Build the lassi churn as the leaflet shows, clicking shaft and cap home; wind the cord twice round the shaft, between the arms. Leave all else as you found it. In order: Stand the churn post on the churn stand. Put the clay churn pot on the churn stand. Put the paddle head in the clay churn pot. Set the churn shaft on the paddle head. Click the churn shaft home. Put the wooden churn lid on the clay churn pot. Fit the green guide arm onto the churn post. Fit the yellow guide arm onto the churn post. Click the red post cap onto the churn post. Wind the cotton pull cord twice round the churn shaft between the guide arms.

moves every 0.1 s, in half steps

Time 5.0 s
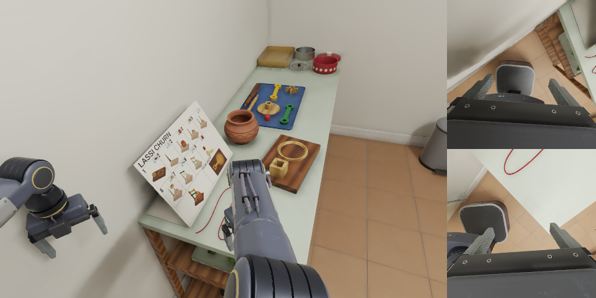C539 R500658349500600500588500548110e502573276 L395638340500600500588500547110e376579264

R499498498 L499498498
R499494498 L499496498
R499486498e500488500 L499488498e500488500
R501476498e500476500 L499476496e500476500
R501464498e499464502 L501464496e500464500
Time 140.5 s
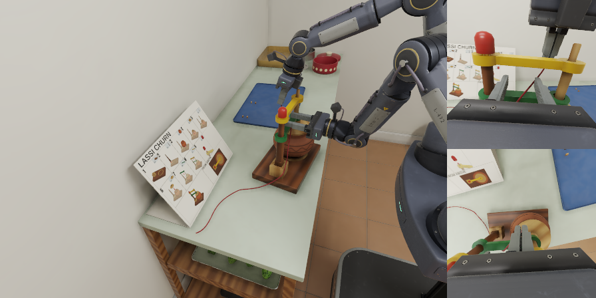C539 R542627475478597513553500585001e618536435 L546633451415500553553500585050e602560391

R567500583 L567500431
R577500569 L542502416
R589500555 L521502408
R599502542 L513502408
R600500521 L509502422
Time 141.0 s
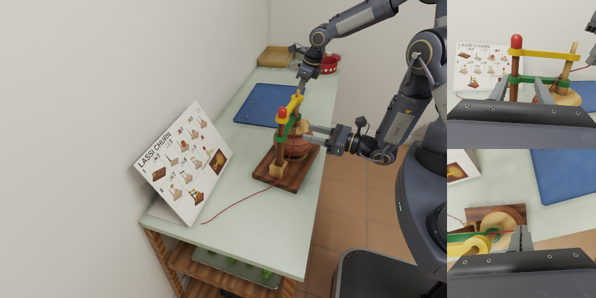C539 R564628491478597513553500585001e631533443 L555634429415501553553500585050e606556389

R602498499 L506500441
R598498469 L502500461
R585498440
R568498419
R551498406
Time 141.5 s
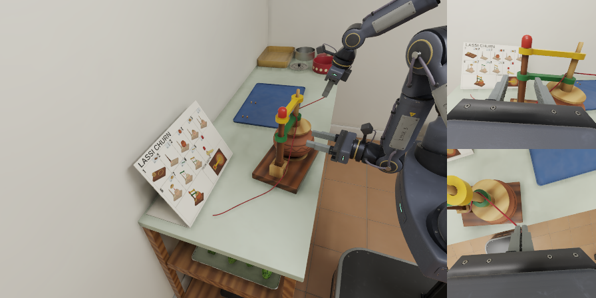C539 R585628481478597514553500585001e653526440 L556634423415500553553500585050e606556388

R533500395
R517500393
R499498392
R480498393
R460498402
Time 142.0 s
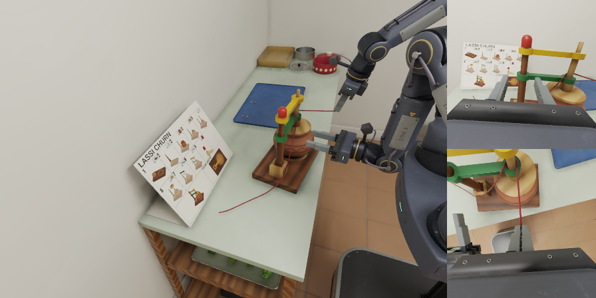C539 R587628451478597514553500585001e663525437 L556634423415500553553500585050e606556388

R444498410
R426498430
R408498458 L501498496
R398498485 L505498505
R401498500 L514498525
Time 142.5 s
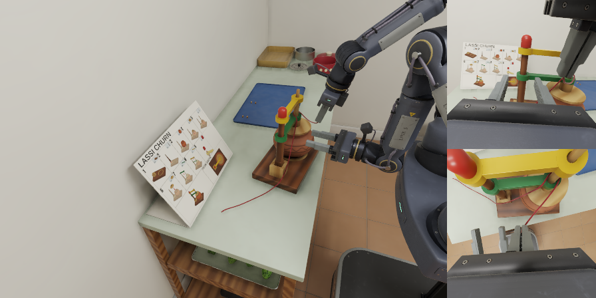C539 R567628439479597514554500584001e642525428 L556634423415500553553500585050e606556388

R412498505 L522496548
R434498505 L523496567
R460496503 L509496573
R483496502 L481496563
R496498499 L460496547
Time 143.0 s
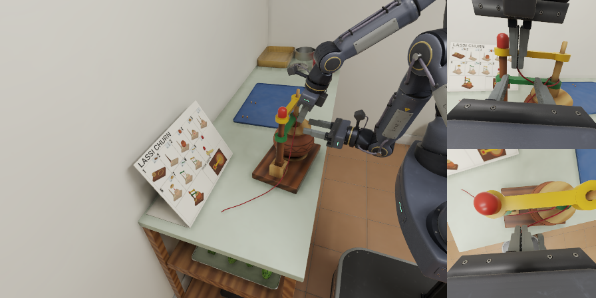C539 R552628440479597514553500585001e630528426 L556633441415500552552500585050e608557390

L459496530
L472496517
L488496505
L498498499
hold
hold
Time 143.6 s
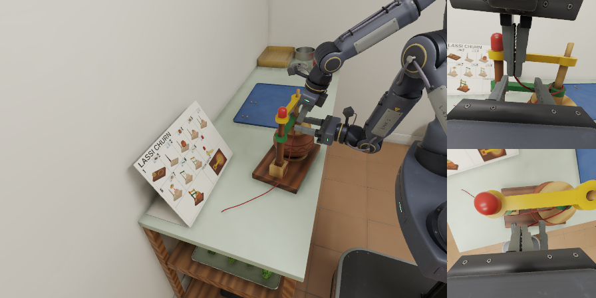C539 R552628440478597514553500585001e630528426 L551633445415500553553500585050e605558390

L498498491500502500460
L495498486502502501460
L494498486502500501460
L495500488
L496500491500500500462
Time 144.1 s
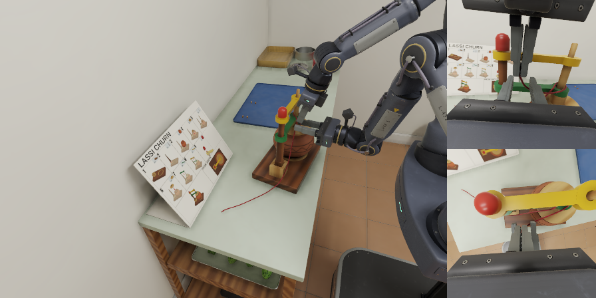C539 R552628440478597514553500585001e630528426 L550633442415500553553500585023e604558390

hold
L501498496
hold
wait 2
R501498498500500500540
R501498498500500500540
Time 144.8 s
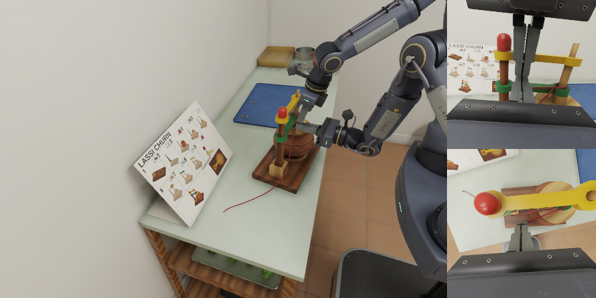C539 R552628440478597514553500585001e630528426 L549633442415500553553500585002e604558390

R501498498500500500540
R503498497502500501540
R503500497502500501534
hold
hold
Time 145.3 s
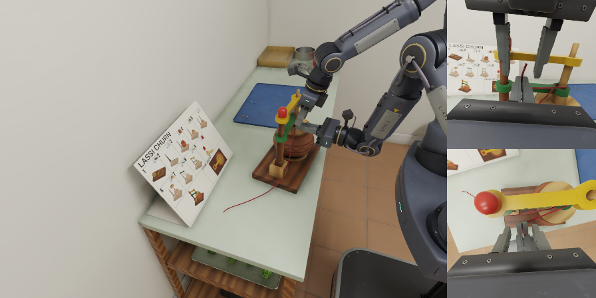C539 R552628440478597514553500585041e630528426 L549633442415500553553500585002e604558389

R501498498
R502490501 L501502504
R503472503 L501508519
R505454514 L495512532
R500442529 L487512538
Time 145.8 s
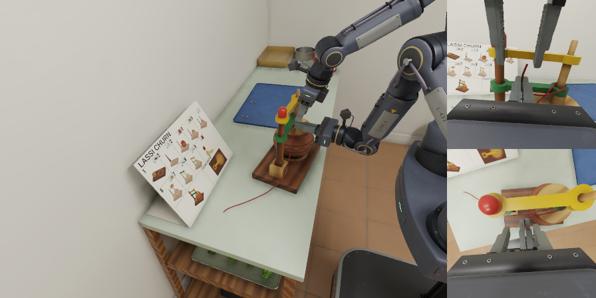C539 R552623442478597514553500585045e633527427 L549635446415500553553500585002e604560391

R488450544 L475508539
R463468558 L458504538
R442490561 L447498535
R430502549 L445490533
R435506534 L453484529
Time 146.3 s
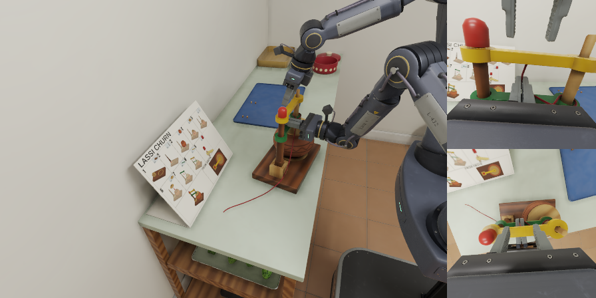C539 R541616456479597514553500585045e625531432 L538635456415500553553500585002e598565393

R449506521 L465480522
R466506511499500502500e463520498 L475482514
R487502503 L491490504
L499494498
hold
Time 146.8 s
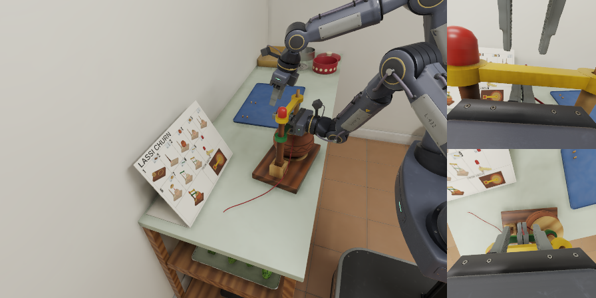C539 R533618459478597513553500585045e618536432 L532633460415500553553500585002e596565392

hold
R504520495
R506542493
R506552493
R506546493
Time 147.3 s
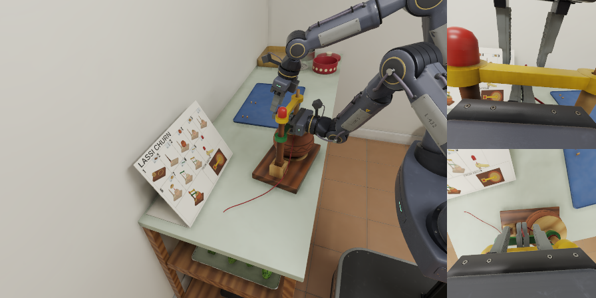C539 R534625459478597514553500585045e616537432 L532632460415500553553500585002e596565392

R505528495
hold
L502498499
hold
R501498498500500500460
R501498498500500500460
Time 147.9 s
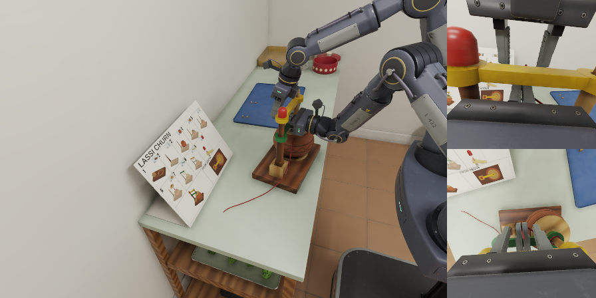C539 R534629459478597514553500585045e615537432 L532632460415500553553500585002e596565392

R501498496502500501460
hold
R501498498500500500465
R502498499
hold
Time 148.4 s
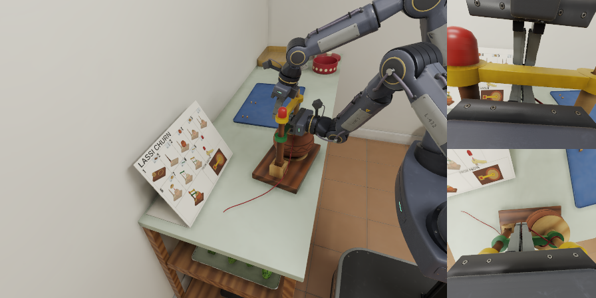C539 R534629459478597514553500585003e615537432 L532633460415500553553500585002e596565392

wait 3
L501498498500500500540
L501498498500500500540
L501498498500500500540
L501498498500500500540
L501498496500500500539
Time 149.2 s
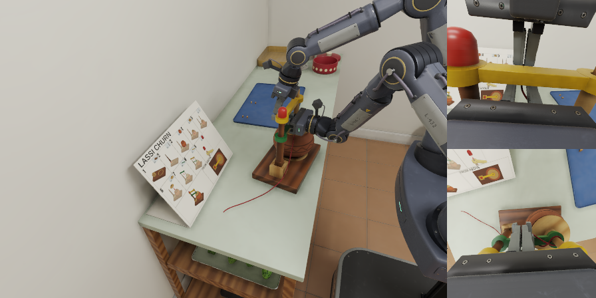C539 R534629458478597514553500585002e615537432 L532632460415500553553500585019e596565392

R501498498
hold
L501498498
hold
hold
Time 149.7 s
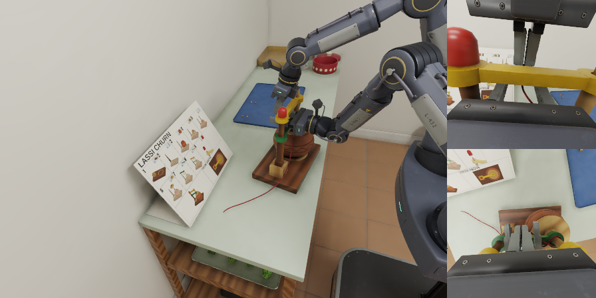C539 R534629459478597514553500585002e615537432 L532632460415500553553500585050e596565392

R494494492 L510498492
R481488485 L526500482
R464488465 L545498471
R450494439 L561498459
R441500420 L572500449
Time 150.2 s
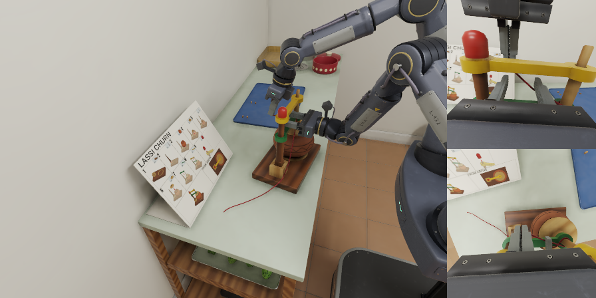C539 R529627454478597514554500584002e611540428 L538632456416500554554500584050e600562391

R438502415 L576502442
R446502423 L564500433
R458500441 L543502418
R480498476 L523502409
R504496516 L514502411
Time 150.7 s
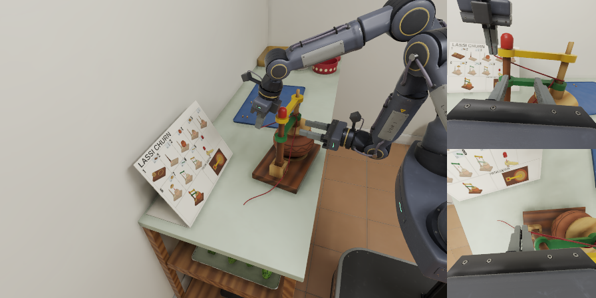C539 R515628436478597514553500585002e602546420 L554633438416500554554500584050e606557389

R524492554 L509502422
R538490581 L506502439
R546490596 L504500464
R552490599 L502500484
R556492598
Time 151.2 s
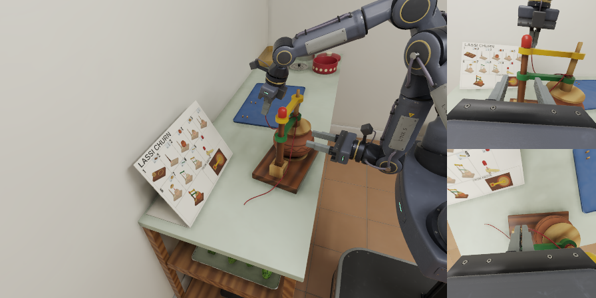C539 R524626457478597514553500585002e609542431 L556634423416500554554500584050e605556388

R560496593
R564496590
R567498589
R569498589
R567498589
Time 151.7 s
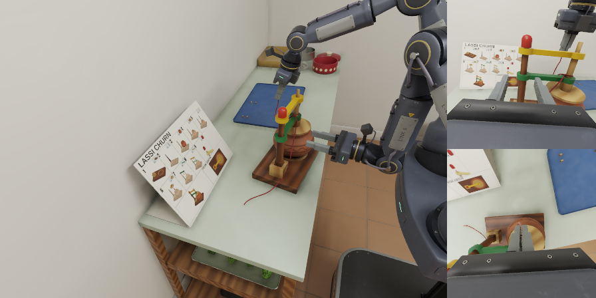C539 R541625481478597514553500585002e620538443 L556634423415500553553500585050e605556389

R572500586
R575502581
R581504576 L501498496
R582506570
R569506552
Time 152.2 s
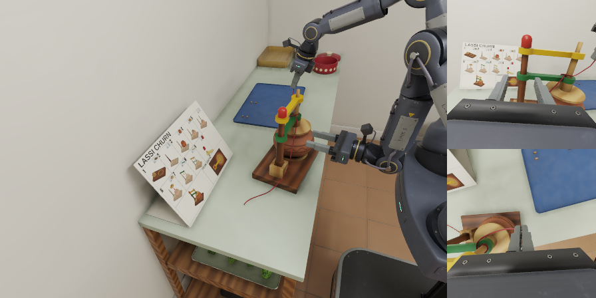C539 R561627503478597514553500585002e631537452 L556634423415500553553500585050e605556388

R535502524
hold
hold
hold
R544502506
